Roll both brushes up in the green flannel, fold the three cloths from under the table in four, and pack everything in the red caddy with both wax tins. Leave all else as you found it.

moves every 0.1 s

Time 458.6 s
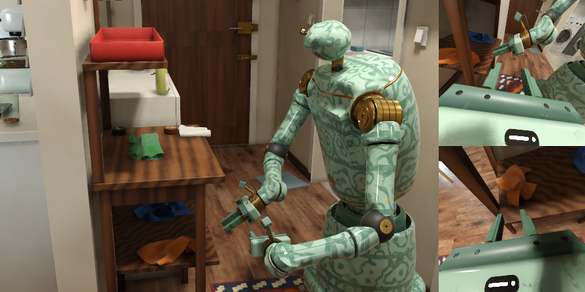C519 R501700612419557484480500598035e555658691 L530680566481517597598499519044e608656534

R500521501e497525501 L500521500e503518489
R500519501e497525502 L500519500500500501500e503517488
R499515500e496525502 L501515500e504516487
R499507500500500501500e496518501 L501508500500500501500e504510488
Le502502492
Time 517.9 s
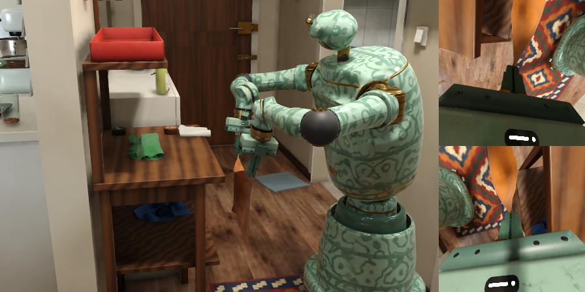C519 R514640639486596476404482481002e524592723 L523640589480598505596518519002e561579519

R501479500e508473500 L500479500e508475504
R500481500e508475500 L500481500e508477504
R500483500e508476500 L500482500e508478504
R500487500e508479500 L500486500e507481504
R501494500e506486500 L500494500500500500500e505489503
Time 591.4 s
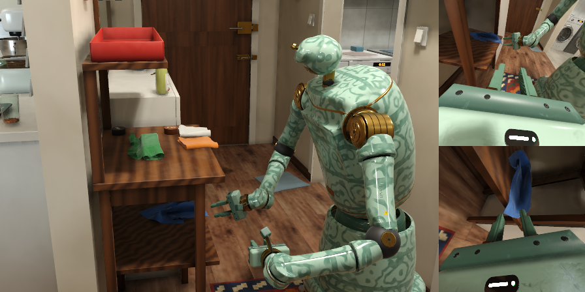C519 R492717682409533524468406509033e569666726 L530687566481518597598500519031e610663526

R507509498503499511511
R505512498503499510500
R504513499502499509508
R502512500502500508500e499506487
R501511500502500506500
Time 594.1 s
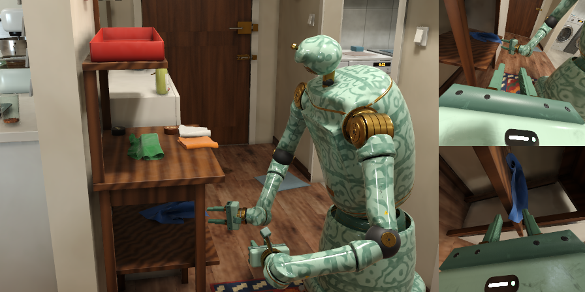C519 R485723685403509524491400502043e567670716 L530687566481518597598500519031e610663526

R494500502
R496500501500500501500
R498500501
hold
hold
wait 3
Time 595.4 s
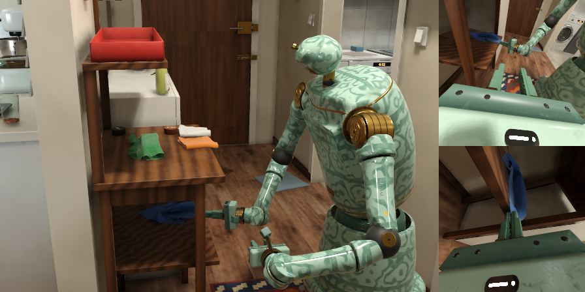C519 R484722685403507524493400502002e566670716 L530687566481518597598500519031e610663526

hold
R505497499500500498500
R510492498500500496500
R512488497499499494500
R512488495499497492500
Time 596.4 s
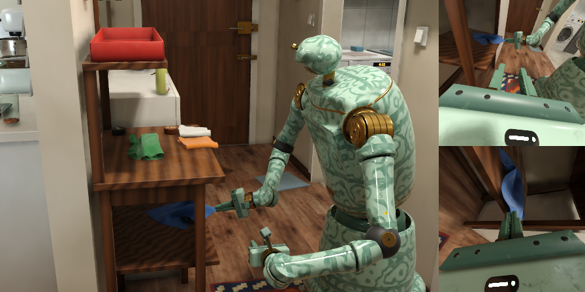C519 R495713679407533514467406504002e569663730 L530687566481518597598500519031e610663526

R513490487498494487500
R512488485498494487500
R512487484499494486500
R510485483500493486500
R510485481500493485500
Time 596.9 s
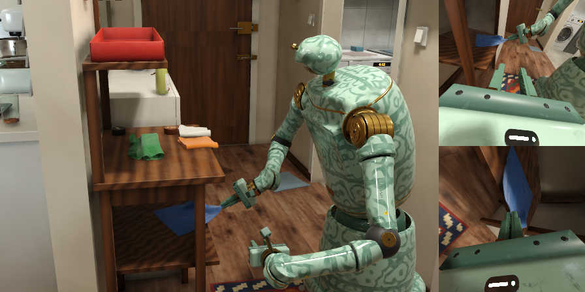C519 R501706671417555503445417500002e567659736 L530687566481518597598500519031e610663526

R510484479501493485500
R510483478501493485500e488500494
R509482477501493485500e486502490
R509482477501493484500e486505486
R509481477501493484500
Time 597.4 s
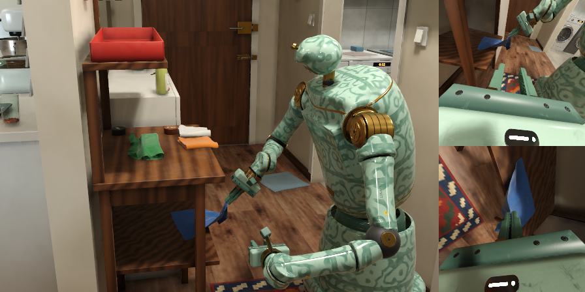C519 R506696659435576496424435491002e561660732 L530687566481518597598500519031e610663526

R509480478501493484500
R509479479501494484500
R509478479501494484500
R508476480500496485500e483509464
R508474481500498487500e479505464
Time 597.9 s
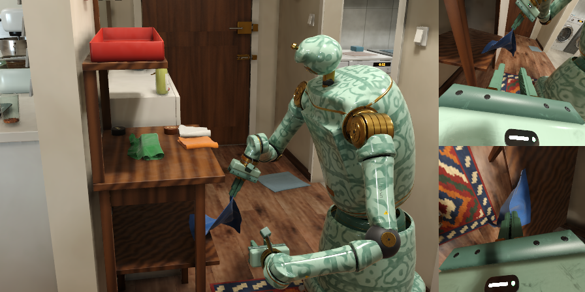C519 R510684648459591491411458483002e554665717 L530687566481518597598500519031e610663526

R508472481500499488500e466492472
R507470481500498489500e447471485
R506470483500498489500e436453497
R506471487501499488500e439443501
R507472490501500488500e450442501
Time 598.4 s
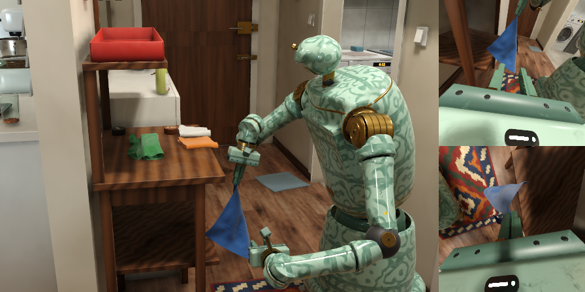C519 R513668639477597491405476481002e529649709 L530687566481518597598500519031e610663526

R506472492500500489500e461446499
R505474493500500492500e470453498
R504474494501500494500e478460496
R504475495
R504476496500500497500
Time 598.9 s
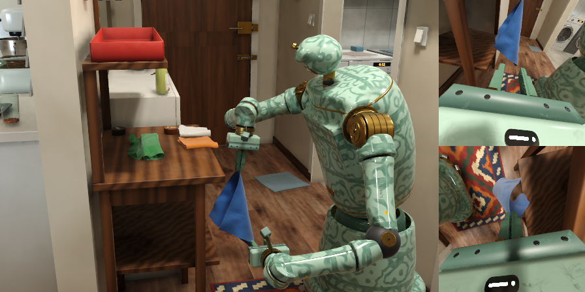C519 R515654636487599491403485481002e515627707 L530687566481518597598500519031e610663526

R503479497500500497500
R502479498501501497500
R502481498
R502484499500500498500
R501491500
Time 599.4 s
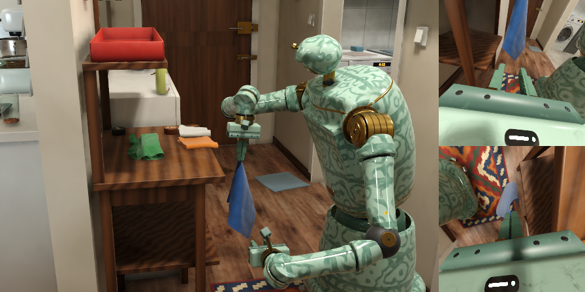C519 R516643634491599491402490481002e511615705 L530687566481518597598500519031e609663526

R500497500
hold
hold
hold
hold
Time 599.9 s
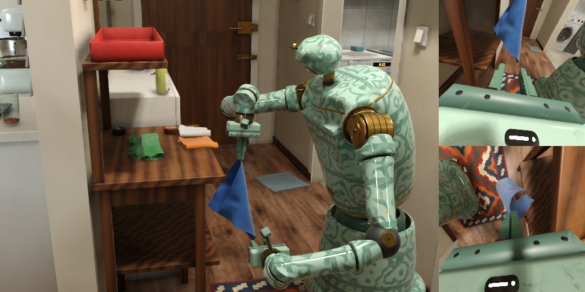C519 R516643634492599491402490481002e511614705 L530687566481518597598500519031e610663526

hold
hold
hold
hold
hold
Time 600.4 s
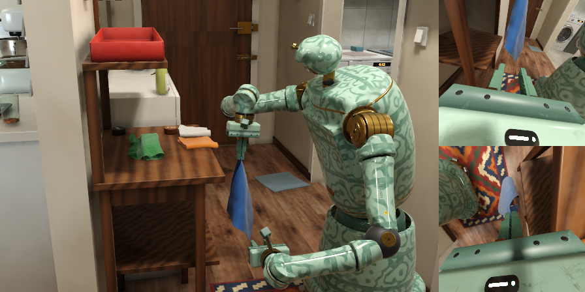C519 R516643634492599491402490481002e511614705 L530687566481518597598500519031e610663526

hold
hold
hold
hold
hold
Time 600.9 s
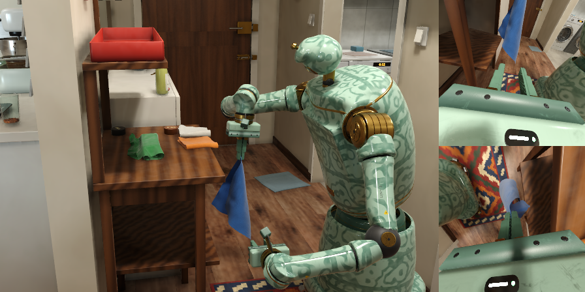C519 R516643634492599491402490481002e511614705 L530687566481518597598500519031e610663526

hold
hold
hold
hold
hold
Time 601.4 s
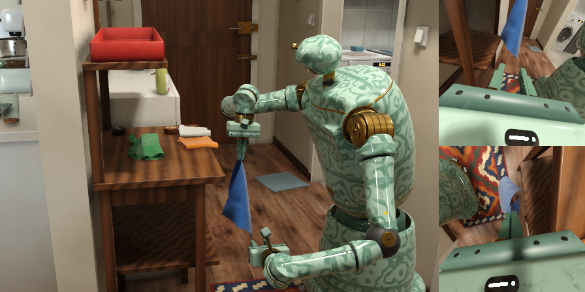C519 R516643634492599491402490481002e511614705 L530687566481518597598500519031e610663526

hold
hold
hold
hold
hold
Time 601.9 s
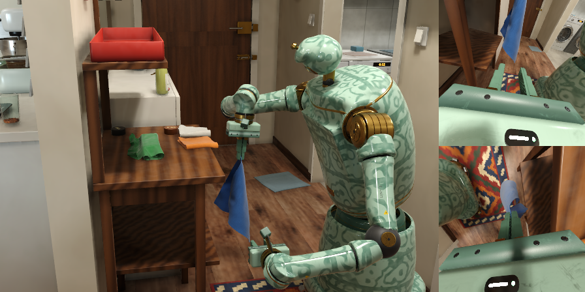C519 R516643634492599491402490481002e511614705 L530687566481518597598500519031e610663526

hold
hold
hold
hold
hold
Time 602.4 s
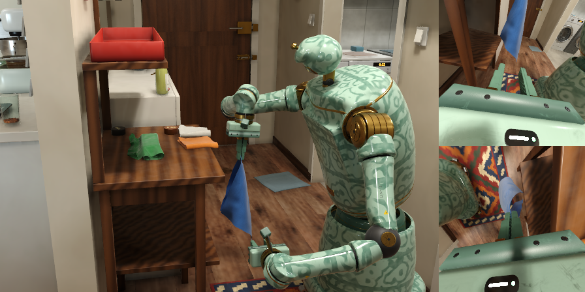C519 R516643634492599491402490481002e511614705 L530687566481518597598500519031e610663526

hold
hold
hold
hold
hold
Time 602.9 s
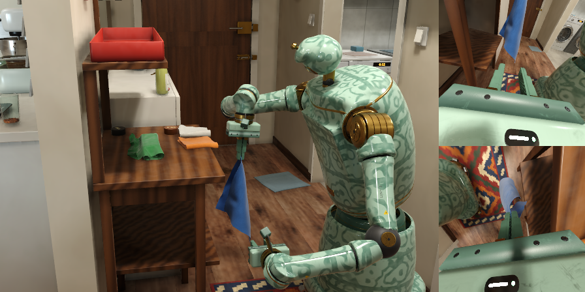C519 R516643634492599491402490481002e511614705 L530687566481518597598500519031e610663526

hold
hold
hold
hold
hold
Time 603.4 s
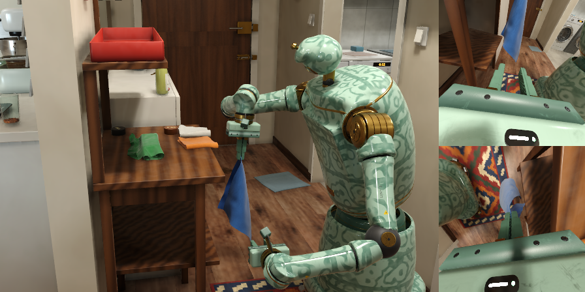C519 R516643634492599491402490481002e511614705 L530687566481518597598500519031e610663526

hold
hold
hold
hold
hold
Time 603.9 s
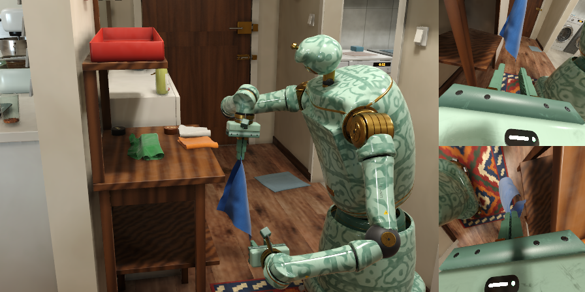C519 R516643634492599491402490481002e511614705 L530687566481518597598500519031e610663526

hold
hold
hold
hold
hold
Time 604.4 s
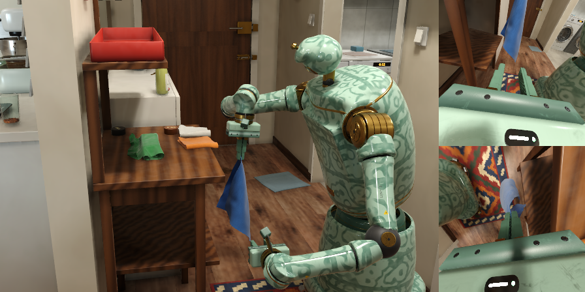C519 R516643634492599491402490481002e511614705 L530687566481518597598500519031e610663526

hold
hold
hold
hold
hold
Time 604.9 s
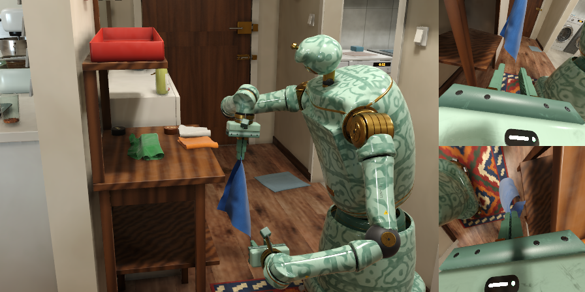C519 R516643634492599491402490481002e511614705 L530687566481518597598500519031e610663526

hold
hold
hold
hold
hold
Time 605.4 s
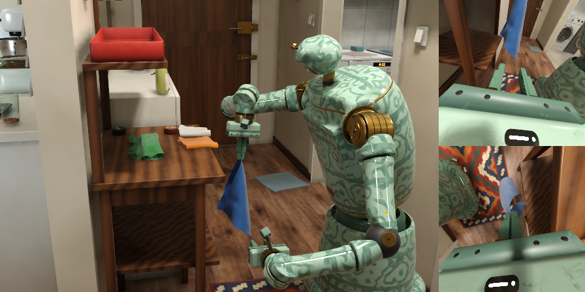C519 R516643634492599491402490481002e511614705 L530687566481518597598500519031e610663526

hold
hold
hold
hold
hold
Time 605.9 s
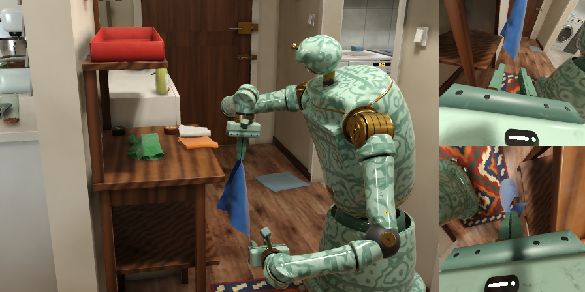C519 R516643634492599491402490481002e511614705 L530687566481518597598500519031e610663526

hold
hold
hold
hold
hold
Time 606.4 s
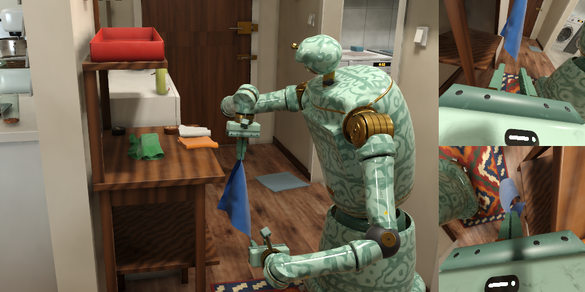C519 R516643634492599491402490481002e511614705 L530687566481518597598500519031e610663526

hold
hold
hold
hold
hold
hold
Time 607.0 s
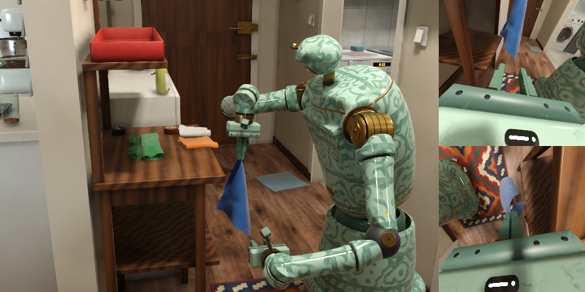C519 R516643634492599491402490481002e511614705 L530687566481518597598500519031e610663526

R501500500501497500500 L500501502
R501500500501494500500 L499502504501500500500
R501501500501492501500 L498502505502500500500
R501501501501492501500 L498502506502500501500
R502501501501491501500 L498503507502500501500
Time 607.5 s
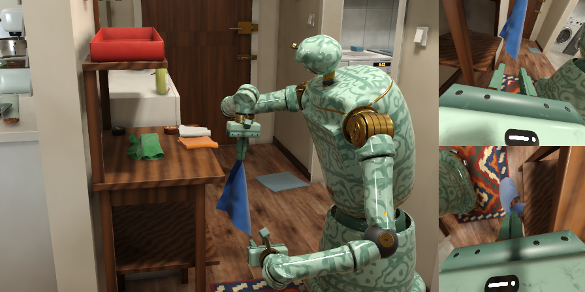C519 R516643634492599492405490470002e511615705 L529688568481515597598500519031e609664527

R501500500501490500500 L498503507502500501503
R501501500502489500500 L497503507503500500500
R501501500502489501500e498496499 L497503507503500500500
R502501500501488501500e498493501 L497503508503500501500
R502500501501487501500 L498504508502500501500
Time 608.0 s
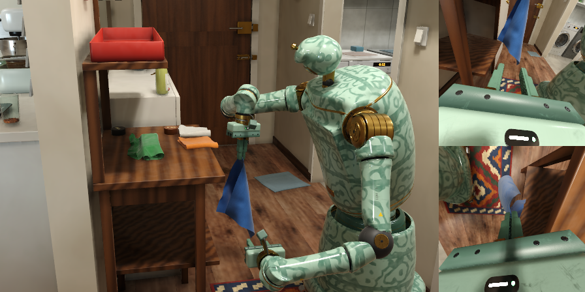C519 R516643634492599493413490451002e510614705 L527689572481510598598500519034e607666530

R502500501502487501500 L498504509502500501500
R501500500502487500500 L497503509503500500504
R501501500502486500500e499495500 L496503509503500500500
R501501501502486501500 L496504509503500501500
R502500501501486502500e499494501 L497504510503500501500
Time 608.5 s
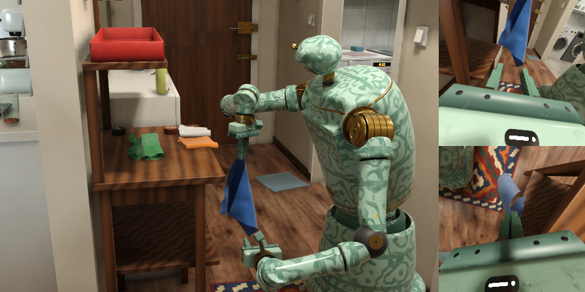C519 R517643635493600495428491431002e510613704 L525691577481505598598500519038e604668534

R502500500501485501500 L497504510503500501500
R501501500502485501500 L497504510503500501500
R501501500502485501500e499494500 L497504510503500501504
R502500500502485501500 L497504510503499500500
R502500501502485501500 L496504510503499500500
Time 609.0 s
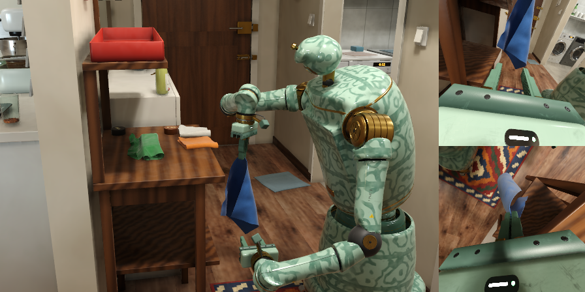C519 R518642635492600496449492414002e510611704 L524692582481499598598500519042e602670538

R501501501502485500500e500497499 L496504510503500501500
R501501501502486500500 L496504510504500501500
R501500500501486501500 L497503509503500501500
R502500500501486501500 L497504509503500500504
R502501500502486501500 L497504509503500500500
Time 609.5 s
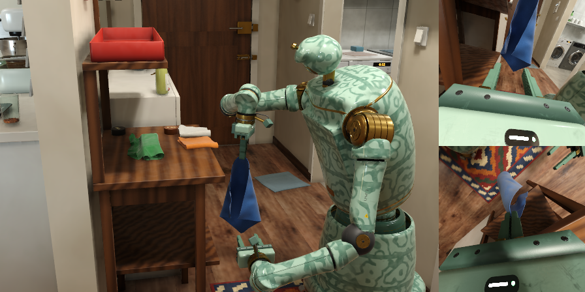C519 R518642635493600497473495404002e510611703 L522694587481493598598500519046e599671543

R502501501502486501500e499494499 L497503509503500501500
R501501501502487501500 L497503509503500501500
R501500501501487501500e499494501 L497504509503500501500
R501500500501488500500 L497504509
R501500500501488500500 L497503507502500500503
